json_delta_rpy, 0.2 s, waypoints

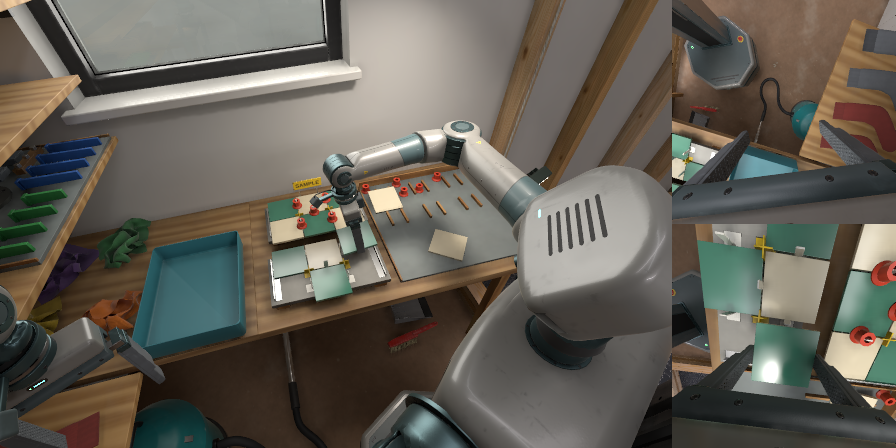R 581 -164 96, -7 -13 -99, 88 -47 0, 107. L 435 479 315, 0 0 -100, 0 100 0, 128. Base. Camera 88 289 817, 56 -43 -70, -65 -75 -6

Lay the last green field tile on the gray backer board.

{"right": {"position": {"x": 0.1, "y": -1.1, "z": -25.9}, "rotation": {"roll": -0.3, "pitch": 0.4, "yaw": 0.0}, "grip": 0.76}, "left": {"position": {"x": 0.2, "y": 0.1, "z": -0.2}}}
